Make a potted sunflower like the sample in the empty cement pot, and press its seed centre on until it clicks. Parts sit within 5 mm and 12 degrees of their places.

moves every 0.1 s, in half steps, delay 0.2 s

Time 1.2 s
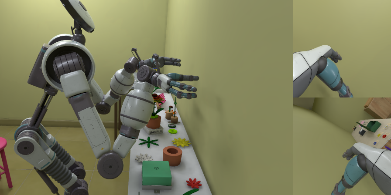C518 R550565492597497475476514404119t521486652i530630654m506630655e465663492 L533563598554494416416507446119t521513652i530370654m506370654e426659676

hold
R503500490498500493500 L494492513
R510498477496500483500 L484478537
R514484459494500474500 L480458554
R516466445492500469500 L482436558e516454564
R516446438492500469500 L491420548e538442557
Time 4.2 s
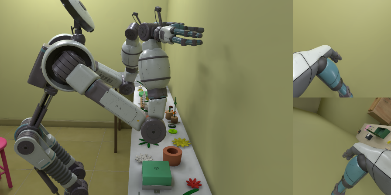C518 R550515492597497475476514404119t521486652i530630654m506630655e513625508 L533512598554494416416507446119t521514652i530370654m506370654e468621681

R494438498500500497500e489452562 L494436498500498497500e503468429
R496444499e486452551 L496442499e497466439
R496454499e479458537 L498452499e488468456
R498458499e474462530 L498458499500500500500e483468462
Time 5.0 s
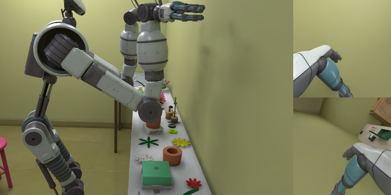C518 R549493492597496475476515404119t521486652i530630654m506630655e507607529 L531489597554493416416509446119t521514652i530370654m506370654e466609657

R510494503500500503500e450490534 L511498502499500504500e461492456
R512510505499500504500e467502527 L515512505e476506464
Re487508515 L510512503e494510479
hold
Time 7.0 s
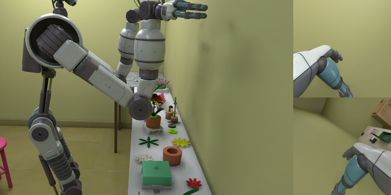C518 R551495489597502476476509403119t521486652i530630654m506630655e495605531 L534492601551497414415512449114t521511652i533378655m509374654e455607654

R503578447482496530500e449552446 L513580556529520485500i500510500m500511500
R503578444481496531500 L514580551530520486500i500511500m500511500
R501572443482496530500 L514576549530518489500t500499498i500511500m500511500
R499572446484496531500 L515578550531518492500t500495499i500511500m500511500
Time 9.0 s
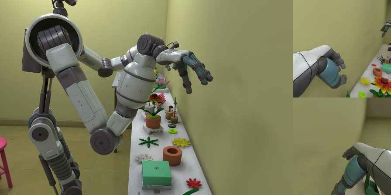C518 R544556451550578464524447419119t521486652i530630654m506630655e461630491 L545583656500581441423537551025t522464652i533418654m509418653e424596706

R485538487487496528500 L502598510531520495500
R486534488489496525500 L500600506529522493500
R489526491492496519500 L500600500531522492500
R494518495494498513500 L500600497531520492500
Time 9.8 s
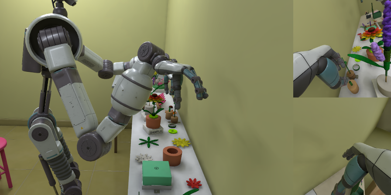C518 R538567447528584453543445428119t521486652i530630654m506630655e450632479 L545626659497598482446514583034t521469653i533415654m509415654e427599702

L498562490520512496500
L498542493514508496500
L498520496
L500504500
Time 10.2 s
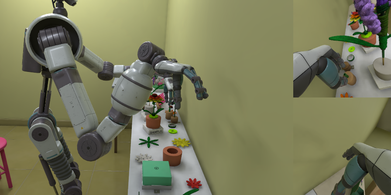C518 R538567447528584454543446428119t521486652i530630654m506630655e451632479 L545642658500600498456501590034t521469653i533415654m509415654e427601699

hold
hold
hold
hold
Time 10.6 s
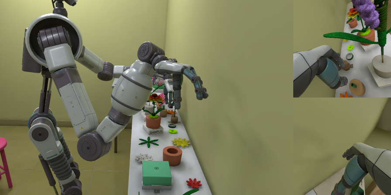C518 R538567447528584454543446428119t521486652i530630654m506630655e451632479 L545644658500600500457500590034t521469653i533415654m509415654e427602699

hold
L487496515500496500500
L474494530500492500500e467498530
L466494540500490500500e457498535
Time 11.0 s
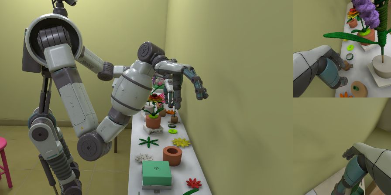C518 R538567447528584454543446428119t521486652i530630654m506630655e451632479 L545644658500600500457500590034t521469653i533415654m509415654e427602699

L467498538500488500500e458500527
L474500530500490500500e465500520
L482502518499494502500
L489502509
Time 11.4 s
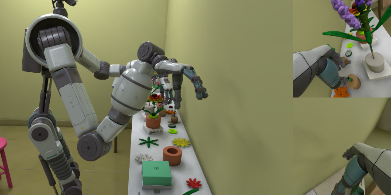C518 R538567447529584454543446428119t521486652i530630654m506630655e451632479 L538643666500600500450500587034t521469653i533415654m509415654e419602705

hold
L500500500
hold
L500504500
L497518503
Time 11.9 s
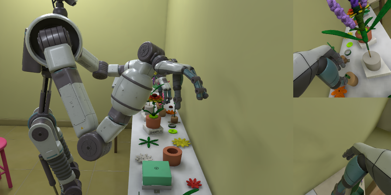C518 R538567447528584454543446428119t521486652i530630654m506630655e451632479 L536643668500600500449500586034t521469653i533415654m509415654e416602707

L495534506
L495538506501500498500
L496530505
L497526503
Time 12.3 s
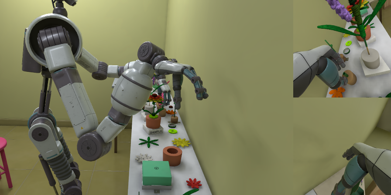C518 R538567447528584454543446428119t521486652i530630654m506630655e451632479 L535648669500600500449500586034t521469653i533415654m509415654e415603706

L498524499
L500516497
L500506500
hold
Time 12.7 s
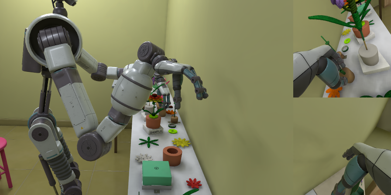C518 R538567447528584454543446428119t521486652i530630654m506630655e451632479 L535653669500600500449500586034t521469653i533415654m509415654e414605705

Lt500497500i500501500m500502500
Lt500494500i500505500m500505500
hold
Lt500495500i500505500m500505500
Lt500496500i500505500m500505500
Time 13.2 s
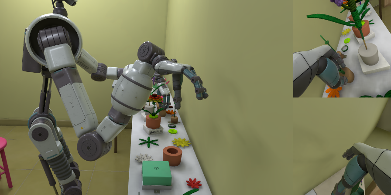C518 R538567447528584454543446428119t521486652i530630654m506630655e451632479 L535654669500600500449500586030t521467653i533416655m509417654e414605705

Lt500496500i500505500m500505500
Lt500496500i500505500m500505500
Lt500496500i500505500m500505500
Lt500496500i500505500m500505500
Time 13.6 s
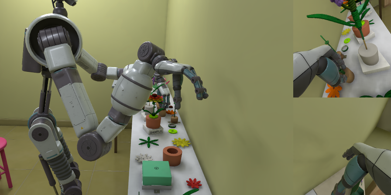C518 R538567447528584454543446428119t521486652i530630654m506630655e451632479 L535654669500600500449500586017t521461653i533423655m509423654e414605705

Lt500496500i500505500m500505500
Lt500496500i500505500m500505500
Lt500495500i500505500m500505500
Lt500498500i500506500m500505500
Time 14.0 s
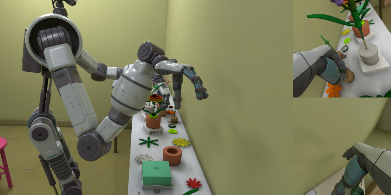C518 R538567447528584454543446428119t521486652i530630654m506630655e451632479 L535654669500600500449500586007t522456653i534429655m509429655e414605705

Lt500497499i500501499m500501499
Lt500493497i499502498m499502498
hold
Lt501492498i499504499m500504499
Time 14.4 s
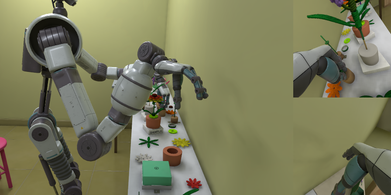C518 R538567447528584454543446428119t521486652i530630654m506630655e451632479 L535653669500600500449500586002t522455654i534433655m509433655e414605705

Li499505499m500503499
hold
Li499506498
hold
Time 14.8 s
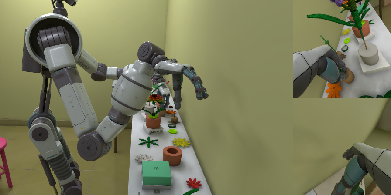C518 R538567447528584454543446428119t521486652i530630654m506630655e451632479 L535654669500600500449500586000t521452653i534432655m509434654e414605705

hold
L500492500t501497499i499504498m500500501
L502482501
L506462505
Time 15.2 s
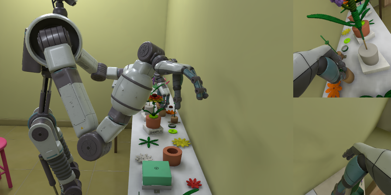C518 R538567447528584454543446428119t521486652i530630654m506630655e451632479 L535654669500600500449500586000t521452653i534432655m509435654e414605705

L511444509m500500499
L518420516500498500500
L527404521499496502500
L533396517499496502500
